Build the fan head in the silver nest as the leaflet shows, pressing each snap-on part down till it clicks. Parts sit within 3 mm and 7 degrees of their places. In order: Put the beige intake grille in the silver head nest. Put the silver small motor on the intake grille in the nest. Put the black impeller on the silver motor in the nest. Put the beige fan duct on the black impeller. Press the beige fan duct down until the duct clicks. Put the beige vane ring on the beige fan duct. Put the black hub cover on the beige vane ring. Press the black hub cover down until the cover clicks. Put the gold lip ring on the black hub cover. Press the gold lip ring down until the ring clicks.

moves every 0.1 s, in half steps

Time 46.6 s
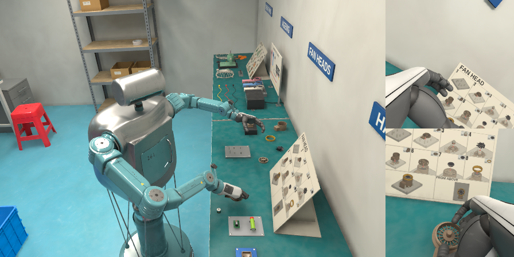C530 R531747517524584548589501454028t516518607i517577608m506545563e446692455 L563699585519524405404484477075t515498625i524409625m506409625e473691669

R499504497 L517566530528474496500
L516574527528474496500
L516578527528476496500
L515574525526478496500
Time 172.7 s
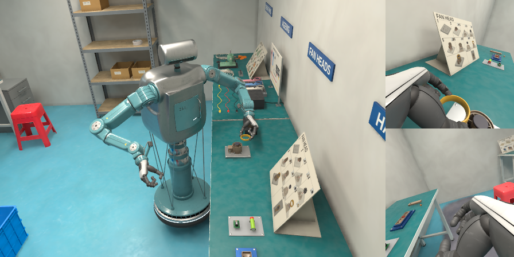C530 R443724522581550468463500407017t517524606i517569607m507544574e356695605 L560737632446564445429500570036t515488624i515420625m506455563e561701748

L489502495
L476502489
L463500485
L456500482
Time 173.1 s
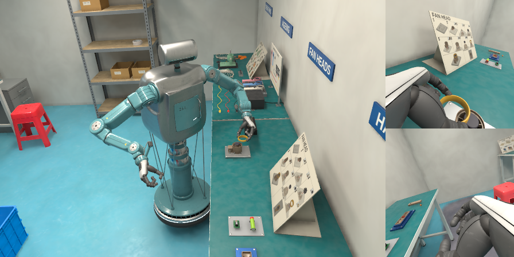C530 R443724522581550468463500407017t517524606i517569607m507544574e356695605 L554737630446564445429500570036t515488624i515420625m506455563e559705747

L455502479500498500500
L458504481
L471512487502500501500
L484518492
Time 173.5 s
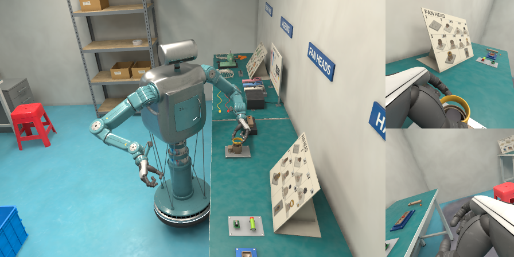C530 R442724522581550468463500407017t517524606i517569607m507544574e356695605 L547739627446564445428499569036t515488624i515420625m506455563e554712743

L495518497
L498516499
L500514500
L500512500
